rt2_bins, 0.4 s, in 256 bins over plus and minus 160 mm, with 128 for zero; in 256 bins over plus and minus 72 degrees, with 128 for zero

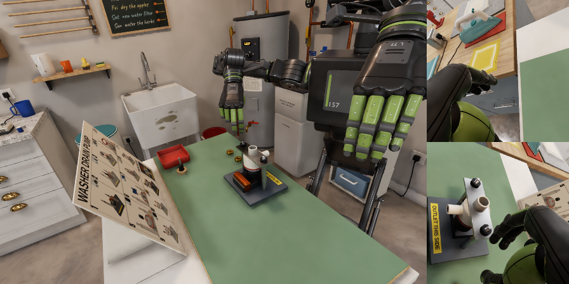R 379 -259 177, 1 1 -100, 87 49 2, 36, tips 16 21 124, 24 72 125, 6 73 125, -10 41 65, -21 39 59. L 526 94 305, 0 0 -100, -100 0 0, 96, tips 15 12 123, 21 -106 124, 4 -106 125, -13 -107 122, -28 -104 102. Base. Camera 911 131 496, -62 -61 -49, -64 76 -12

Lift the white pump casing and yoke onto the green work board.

0 165 181 125 128 129 94 159 128 128 128 128 128 128 128 128 128 128 127 129 128 128 128 129 129 128 128 128 128 0 128 128 128 128 128 128 128 128 128 128 128 128 128 128 128 128 128 128
